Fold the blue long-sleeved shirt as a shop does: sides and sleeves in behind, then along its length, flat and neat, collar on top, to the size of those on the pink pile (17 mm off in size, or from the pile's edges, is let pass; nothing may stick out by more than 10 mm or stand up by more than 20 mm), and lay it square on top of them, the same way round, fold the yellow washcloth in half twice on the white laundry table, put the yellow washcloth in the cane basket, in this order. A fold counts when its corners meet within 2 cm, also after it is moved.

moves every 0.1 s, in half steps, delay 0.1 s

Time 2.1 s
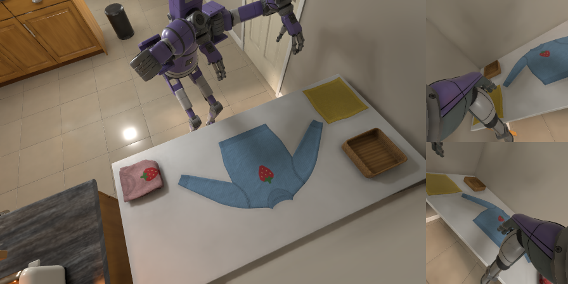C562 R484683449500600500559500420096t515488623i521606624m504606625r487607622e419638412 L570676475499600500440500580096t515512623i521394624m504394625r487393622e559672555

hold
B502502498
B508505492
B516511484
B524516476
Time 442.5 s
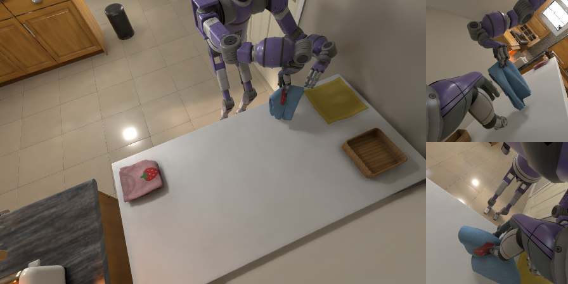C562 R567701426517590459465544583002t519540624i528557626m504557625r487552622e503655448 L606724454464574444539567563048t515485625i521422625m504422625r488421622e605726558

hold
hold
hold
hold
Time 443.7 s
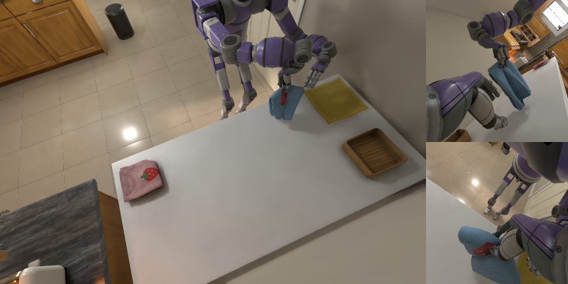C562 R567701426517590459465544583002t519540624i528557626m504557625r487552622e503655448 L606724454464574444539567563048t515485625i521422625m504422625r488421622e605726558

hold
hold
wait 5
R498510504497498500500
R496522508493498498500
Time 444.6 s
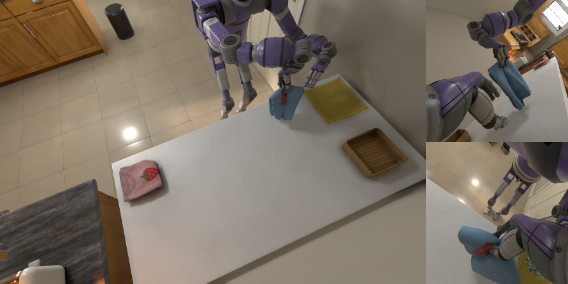C562 R567701426517590459465545582002t519540624i528557626m504557625r487552622e502656448 L606724454464574444539567563048t515485625i521422625m504422625r488421622e605726558

R494526509493500498500
R493524510492500496500
R492526513492500496500
R492526516492500496500e477506493
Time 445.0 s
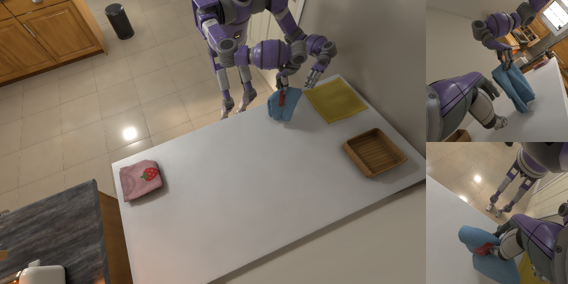C562 R565707428519586453466550580002t519540624i528557626m504557625r487552622e497659446 L606724454464574444539567563048t515485625i521422625m504422625r488421622e605726558

R493520518491500494500
R493518520489498496500
R491520524489498496500i492479490
R488518527489500496500
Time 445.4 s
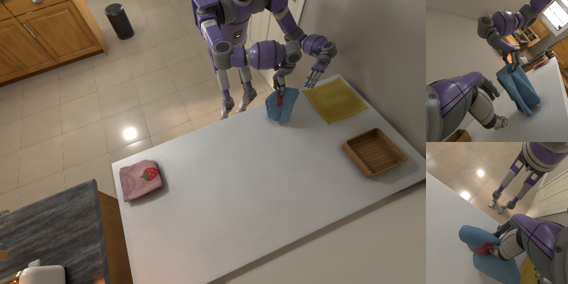C562 R564712432522582447468558575002t519540624i526557626m504557625r487552622e492660444 L606724454464574444539567563048t515485625i521422625m504422625r488421622e605726558

R488518527488500494500i494477490
R488520527488500494500i500476489
R489522528488500494500
R489524528486500495500
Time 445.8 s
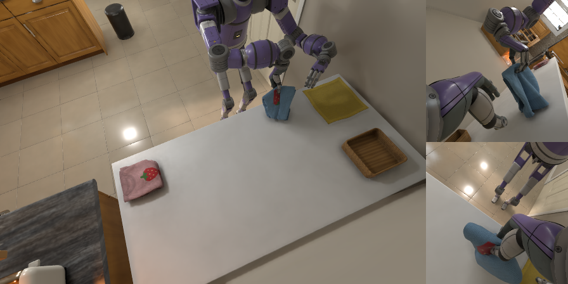C562 R561716438526575439471566569002t517540624i520558626m504557625r487552622e488662443 L606724454464574444539567563048t515485625i521422625m504422625r488421622e605726558

R487526530486500495500
R487530530488500494500
R488532527488500494500
R488534527485500494500
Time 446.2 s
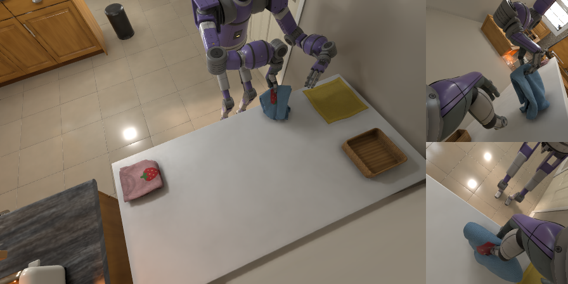C562 R558722444529568432474574562002t517540624i520558626m504557625r487552622e485666443 L606724454464574444539567563048t515485625i521422625m504422625r488421622e605726558

R489536528485500494500e500512500
R489536526486500495500
R491536524486500495500
R491534522488500494500
